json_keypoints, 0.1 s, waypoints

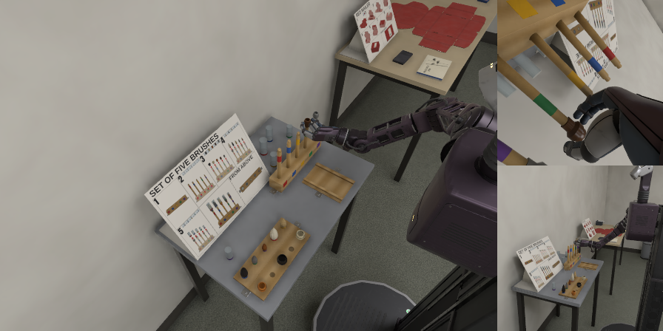R 535 -345 188, 90 -42 9, 42 91 4, 32, tips 12 17 104, 20 62 105, 5 62 105, -8 34 51, -18 34 46. Base. Camera 182 496 1058, 39 -50 -77, -84 -54 -7
{"arm": {"points": [426.7, -294.2, 177.4, 524.0, -368.5, 187.2, 546.0, -321.1, 189.2], "thumb": [11.8, 17.2, 104.4], "index": [19.9, 61.8, 105.1], "middle": [5.2, 62.2, 105.1], "ring": [-8.5, 33.6, 51.1], "little": [-18.3, 33.6, 46.0]}, "base": [0.0, 0.0, 0.000]}

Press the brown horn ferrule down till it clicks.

{"arm": {"points": [415.7, -288.9, 176.7, 513.7, -361.6, 186.6, 534.2, -317.2, 188.4], "thumb": [12.6, 18.3, 104.4], "index": [19.9, 59.7, 105.1], "middle": [5.0, 59.7, 105.1], "ring": [-8.5, 33.6, 53.1], "little": [-18.1, 32.7, 49.0]}}
